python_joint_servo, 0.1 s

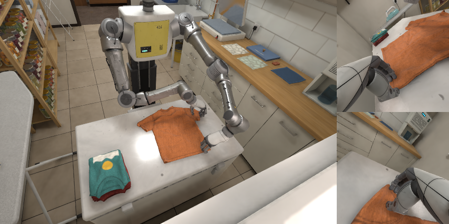R joints 42 9 -63 100 34 -67 13, 505 183 27, 1 3 -100, 34 94 3, 32, tips 15 26 134, 25 75 135, 7 75 135, -11 76 132. L joints 65 23 -52 42 101 -72 -76, 751 106 26, 0 -3 -100, 8 100 -3, 25, tips 15 -30 133, 25 -72 135, 7 -72 135, -11 -70 132. Torso joints 786. Base. Camera 1050 -355 829, -58 33 -74, 41 91 9
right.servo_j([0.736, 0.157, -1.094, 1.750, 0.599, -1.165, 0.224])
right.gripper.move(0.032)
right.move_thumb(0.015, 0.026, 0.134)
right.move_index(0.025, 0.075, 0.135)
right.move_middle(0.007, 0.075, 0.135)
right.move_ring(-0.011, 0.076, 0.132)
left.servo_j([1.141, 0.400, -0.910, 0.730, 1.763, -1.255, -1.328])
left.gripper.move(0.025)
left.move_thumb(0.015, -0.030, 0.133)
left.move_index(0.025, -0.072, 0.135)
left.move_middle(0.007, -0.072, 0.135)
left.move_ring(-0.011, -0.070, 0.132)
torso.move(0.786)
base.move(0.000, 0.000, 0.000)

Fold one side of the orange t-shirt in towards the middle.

right.servo_j([0.733, 0.158, -1.095, 1.747, 0.598, -1.159, 0.222])
right.move_thumb(0.015, 0.027, 0.134)
right.move_index(0.025, 0.074, 0.135)
left.servo_j([1.141, 0.394, -0.909, 0.716, 1.763, -1.255, -1.336])
left.gripper.move(0.010)
left.move_thumb(0.016, -0.042, 0.131)
left.move_index(0.024, -0.066, 0.134)
left.move_middle(0.007, -0.070, 0.134)
left.move_ring(-0.011, -0.068, 0.131)
